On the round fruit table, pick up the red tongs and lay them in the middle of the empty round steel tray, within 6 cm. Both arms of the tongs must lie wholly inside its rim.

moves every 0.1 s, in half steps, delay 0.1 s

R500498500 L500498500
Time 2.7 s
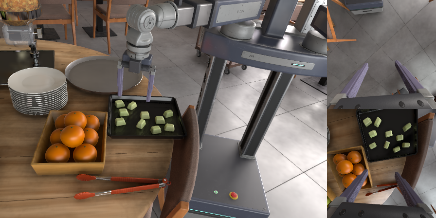C535 R493616422500600500599500488080e511553439 L649616315500600500599500488080e652553339

R501498498498502501500
R504498491498508501500
R505498480496514501500
R505498467492522502500
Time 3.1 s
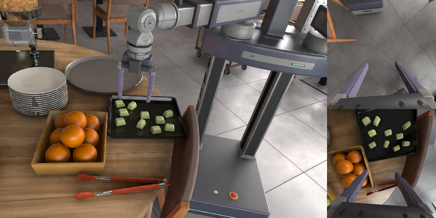C535 R493616421500600499599500485080e512553439 L649616314500600500599500488080e652553339

R505498459490528503500
R506496455488534503500
R506496450488536503500
R506496450488536503500
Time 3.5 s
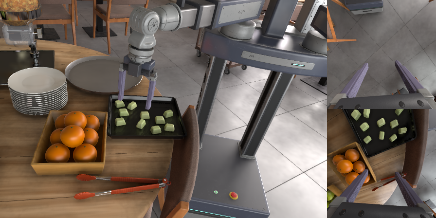C535 R494616412497600493594500465080e513553435 L649616314500600500599500488080e652553339

R506494450489536505500
R506494450489536505500
R506494450490536507500
R505492451490536507500
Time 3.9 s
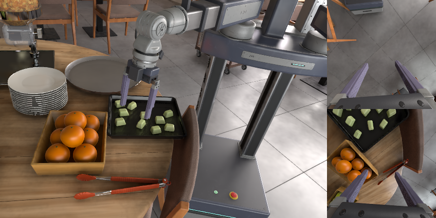C535 R495615403492599488584500445080e517553430 L649616314500600500599500488080e652553339

R505492451490536509500
R503492451490536509500
R503492453492534509500
R503492453492534509500
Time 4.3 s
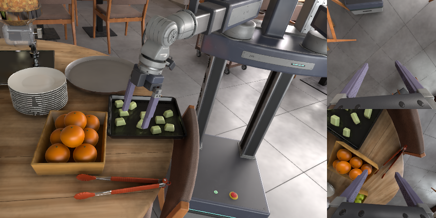C535 R496614392481597484565500424080e522553423 L649616314500600500599500488080e652553339

R505490453493536510500
R506490455493536510500
R504490455495536510500
R504488455495536510500
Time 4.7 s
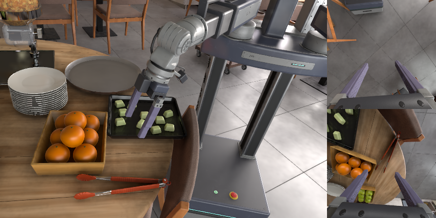C535 R496613383472595486547500412080e527553414 L649616314500600500599500488080e652553339

R503488460495532512500
R505490465496528509500
R503492474498522507500
R501494481499516504500
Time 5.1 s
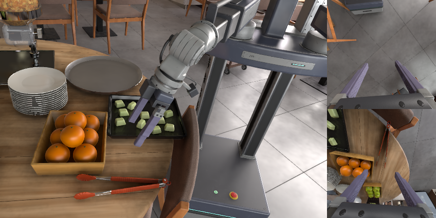C535 R497611374462592491523500403080e532553404 L649616314500600500599500488080e652553339

hold
R501496498
hold
hold
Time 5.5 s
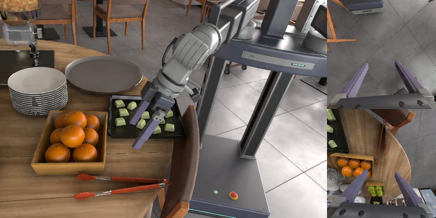C535 R497611372460591493518500402080e533553400 L649616314500600500599500488080e652553339

hold
R500500500 L501502502
R500510500500502500500e500512500 L501510502e501512502
R501524502e500526500 L501524502e500526500
R501538502e500538500 L501538502e500538500
R501548502e498546501 L501550502e500546500
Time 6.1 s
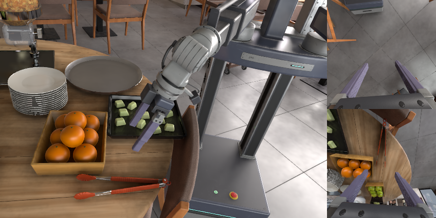C535 R497613372460591493518500402080e533555399 L649618314500600500599500488080e652555339

R500558500e494548500 L502558499e500548500
R500558500e494548500 L502558499e500548500
R501556502e496548499 L500558500e500548500
R501552502e501546502 L501556502e500546500
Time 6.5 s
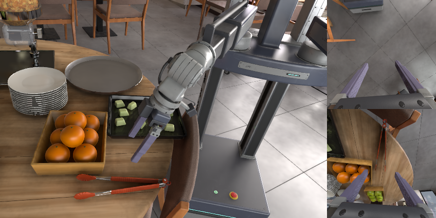C535 R497622372461592493518500402080e532565399 L649627314500600500599500488080e652565339

R501554502e501546502 L501558502e500546500
R502556499e498548501 L501560502e500548500
R501554502e500546500 L500558500e500546500
R501554502e501548502 L500558500e500548500
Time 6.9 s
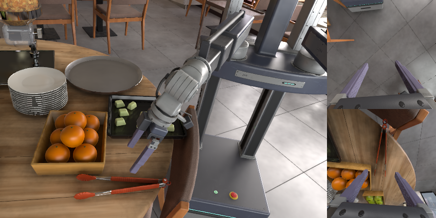C535 R497633372462592493518500402080e532575399 L649638314500600500599500488080e652575339

R501554502e501546502 L501558502e500546500
R500554500e500548500 L501558502e501548502
R500554500e500548500 L501558502e500548500
R501548502e504548501 L500552500e500548500
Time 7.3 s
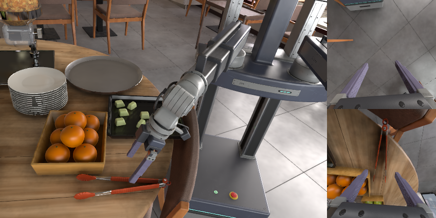C535 R497642372462592493518500402080e532585399 L649647315500600500599500488080e652585339

R502536501e507542504 L500540500e500542500
R502520501e507526502 L501524502e500526500
L501506502
hold
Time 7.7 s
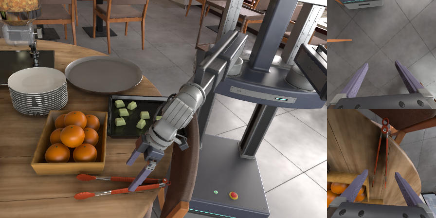C535 R497651372460591493518500402080e533594399 L649656314500600500599500488080e652594339

hold
hold
R500498500
R500508500e500510500 L502508501e502510499
R501524502e501526502 L502524501e502526499
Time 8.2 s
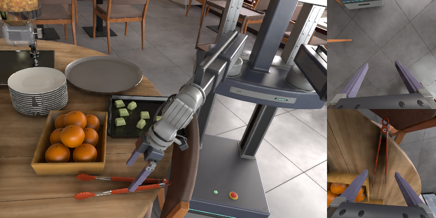C535 R497651372460591493518500402080e533594399 L649656315500600500599500488080e652594339

R501540502e499540502 L500540500e500540500
R500546500e499546502 L500546500e500546500
R500542500e500544500 L500542500e500544500
R501526502e501528502 L501526502e500528500
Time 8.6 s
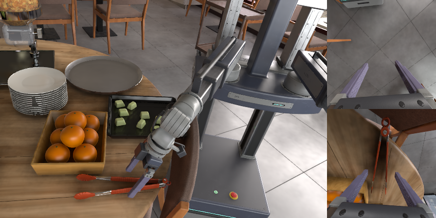C535 R497659372460591493518500402080e533600399 L649664314500600500599500488080e652600339

hold
hold
hold
hold
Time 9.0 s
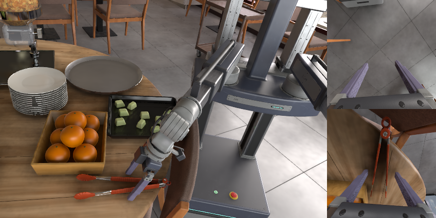C535 R497661372460591493518500402080e533604400 L649667315500600500599500488080e652604339

R500498500500500500460
R500498500500500500460
R500498500500500500460
hold
R501498502500500500460
R501496502500500500460
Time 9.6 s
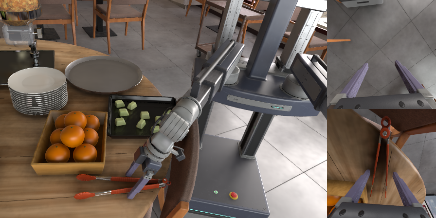C535 R497661372460592493518500402063e533604399 L649667315500600500599500488080e652604339

R501496502498500501460
R502496499498500501461
hold
hold
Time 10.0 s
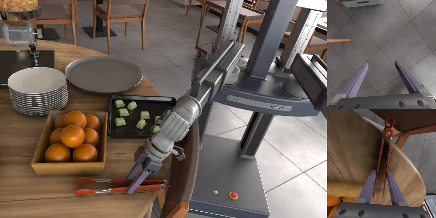C535 R497661372460591492518500402028e533604400 L649667315500600500599500488080e652604339

hold
hold
hold
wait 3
R501490502e500494500 L500490500e500494500
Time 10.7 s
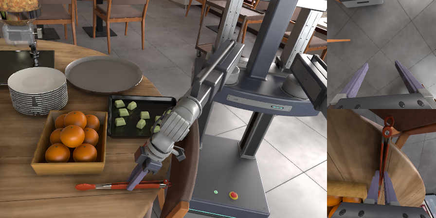C535 R497661372460591492518500402011e533604400 L649667315500600500599500488080e652604339

R501478502e500482500 L500478500e500482500
R501464502e500466500 L500464500e500466500
R500450500e504458499 L501452502e500458500
R500440500e506454500 L502440501e500454500
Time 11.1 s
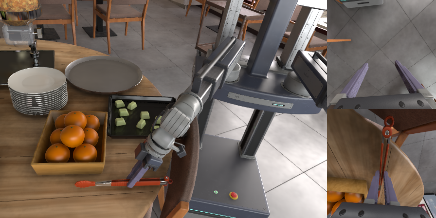C535 R497657372460591492518500402011e533601400 L649662314500600500599500488080e652601339

R501436502e509452502 L502436501e500452500
R501436502e507452502 L502436501e500452500
R501438502501500498500e504452501 L501436502e500452500
R500440500e502452499 L500438500e500452500
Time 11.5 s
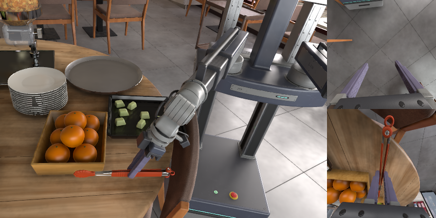C535 R497648372459591492518500402011e534591400 L649654314500600500599500488080e652591339

R501440502e502452499 L500436500e500452500
R501440502e502454501 L500438500e500454500
R501440502e502452501 L501438502e500452500
R500440500e502454501 L501438502e500454500
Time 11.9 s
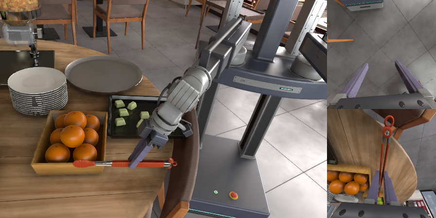C535 R497636372458591493518500402011e534581400 L649642314500600500599500488080e652581339

R500438500e502452501 L501436502e500452500
R501442502e501452502 L501440502e500452500
R502452501e494452500 L501450502e500452500
R501466502e494466500 L500464500e500466500
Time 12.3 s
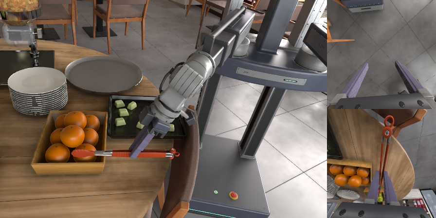C535 R497627372459591493518500402011e534571400 L649632315500600500599500488080e652571339

hold
hold
hold
hold
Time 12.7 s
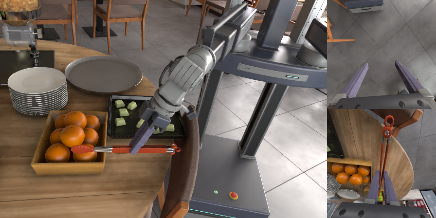C535 R497624372460591493518500402011e533566400 L649629314500600500599500488080e652566339

R496496514
R488498531
R477498559
R469498580
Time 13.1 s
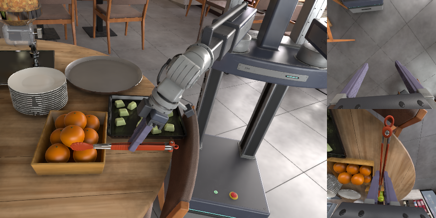C535 R495624376460591493518500402011e532566402 L649629314500600500599500488080e652566339

R460496599
R458498608500502500500
R457498612
R458498614
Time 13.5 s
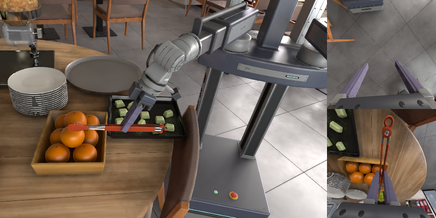C535 R487624396461592493517500402011e527566419 L649629314500600500599500488080e652566339

R459496612501502502500
R460498614
R460498614502504499500
R462498615
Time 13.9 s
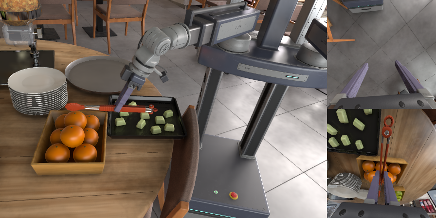C535 R479624418460592493516500401011e522567439 L649629314500600500599500488080e652567339

R464496614
R466496614
R467498616500502500500
R467498616
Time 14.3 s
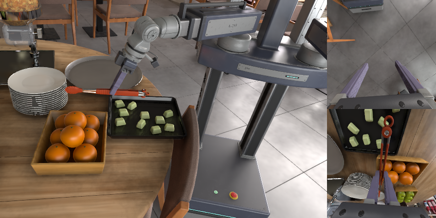C535 R472624441461592494515500401011e517566458 L649629314500600500599500488080e652566339

R469498617
R471496615501502502500
R471498615
R471498617502504499500
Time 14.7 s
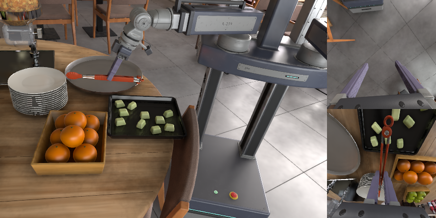C535 R465624465461592494514499401011e513566476 L649629314500600500599500488080e652566339

R473498616
R476498617
R478498617
R478498619500502500500
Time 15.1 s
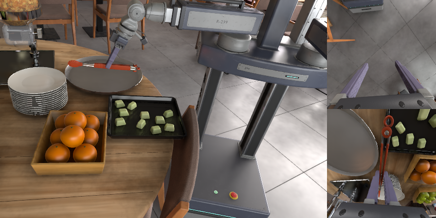C535 R460624488462592494513499401011e509566494 L649629314500600500599500488080e652566339

R479498614
R479498616502504499500
R480498618
R483498613
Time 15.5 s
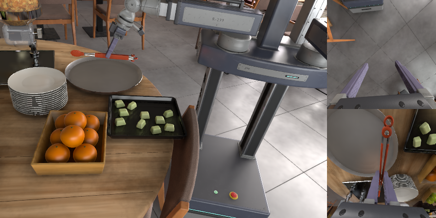C535 R455624512462592495512499401011e505566512 L649629315500600500599500488080e652566339

R486498604
R490498588
R492498565
R495498541
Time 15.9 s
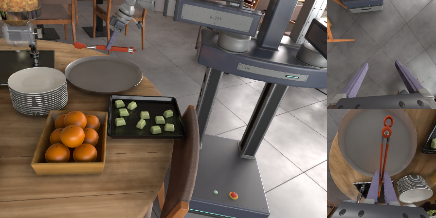C535 R452625532462592495511500401011e501566528 L649629315500600500599500488080e652566339

R499498519500502500500
hold
hold
hold
hold
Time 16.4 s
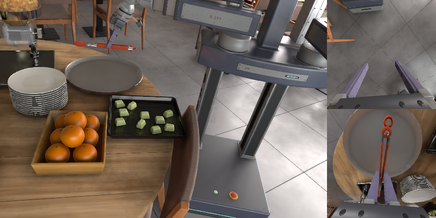C535 R452625536462593496510500401011e500566532 L649629315500600500599500488080e652566339

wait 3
R502500499 L502502499
R502510499e501514498 L502512499e501514502
R502524499e501528498 L502526499e501528502
R502540499e499540498 L502542499e501540502
R502552499e496546499 L502554499e501546502
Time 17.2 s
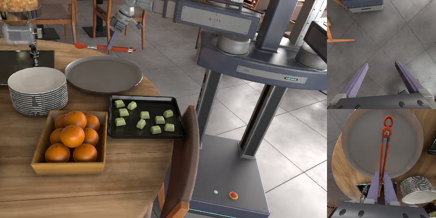C535 R452628536462592496510500401011e500569532 L649633315500600500599500488080e652569339

R500558500e491548498 L500562500e501548502
R500558500501500502500e493548498 L500560500e501548502
R502556499e498548499 L500562500e501548502
R502554499e502546499 L502558499e501546502
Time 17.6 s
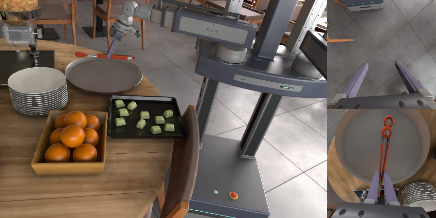C535 R452639536464593496510500401011e499579532 L649643315500600500599500488080e652579339

R502554499e500548500 L502560499e501548502
R500554500e500548500 L502558499e501548502
R500554500e500548500 L500560500e501548502
R500554500e500548500 L500558500e501548502
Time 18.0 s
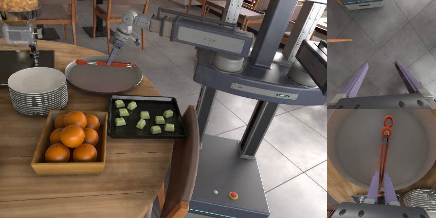C535 R452649536464593496510500401011e499589532 L649653314500600500599500488080e652589339

R502550499e502546499 L500556500e501546502
R502542499e508548500 L502548499e501548502
R502528499e506534500 L502532499e501534502
hold
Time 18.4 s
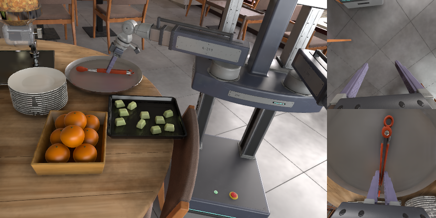C535 R452658535462592496510500401011e500599532 L649662314500600500599500488080e652599339

hold
L501498502
hold
hold
